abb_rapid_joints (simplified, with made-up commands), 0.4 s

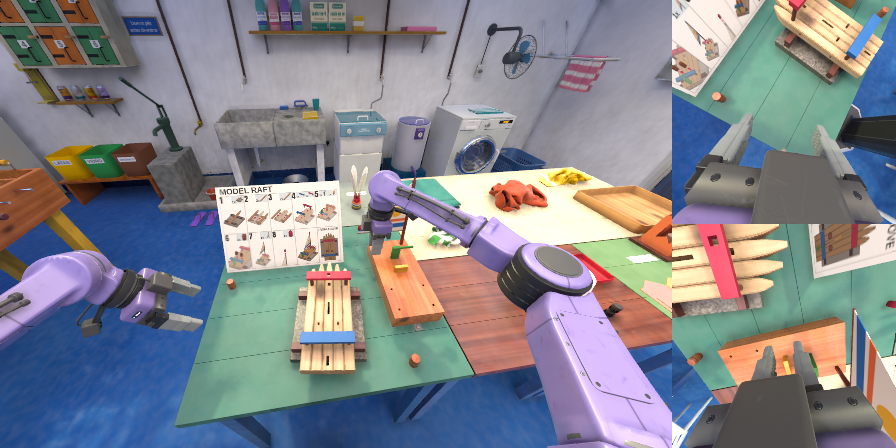R joints 93 24 90 65 -51 -112 -15, 618 -142 166, 0 1 -100, 100 4 0, 27. L joints 108 97 76 123 -45 -82 -18, 424 312 185, 22 -49 -84, -91 -42 0, 85. Torso joints 729. Base. Head -2 39. Camera 135 -4 656, 77 -3 -63, -4 -100 0
T_ROB_R: MoveAbsJ [93.3,24.5,89.6,65.3,-50.8,-112.2,-14.9], v10, fine, tool0;
T_ROB_R: g_MoveTo 27.4;
T_ROB_L: MoveAbsJ [108.3,96.9,75.7,123.5,-45.3,-82.1,-17.8], v10, fine, tool0;
T_ROB_L: g_MoveTo 84.8;
Set_torso [729.1];
Set_base [0.0,0.0,0.0];
Set_head [-2.3,39.4];

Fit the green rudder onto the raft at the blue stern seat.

T_ROB_R: MoveAbsJ [90.4,23.4,91.7,45.7,-54.9,-111.0,-36.7], v300, fine, tool0;
T_ROB_L: MoveAbsJ [108.3,96.9,75.8,123.5,-45.1,-82.4,-17.7], v10, fine, tool0;
Set_torso [727.6];
